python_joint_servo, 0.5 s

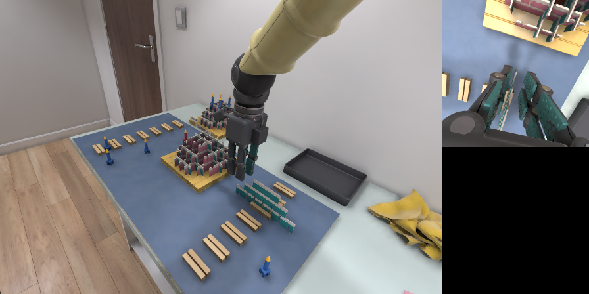R joints 148 26 17 114 -43 -48 -24, 669 -248 898, -1 0 -100, 85 -53 -1, 22. Torso joints 506. Camera 232 -288 1229, 83 18 -53, 25 -97 6
arm.servo_j([2.580, 0.453, 0.299, 1.992, -0.758, -0.832, -0.411])
arm.gripper.move(0.022)
torso.move(0.506)

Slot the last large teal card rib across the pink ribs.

arm.servo_j([2.542, 0.439, 0.285, 1.999, -0.775, -0.780, -0.399])
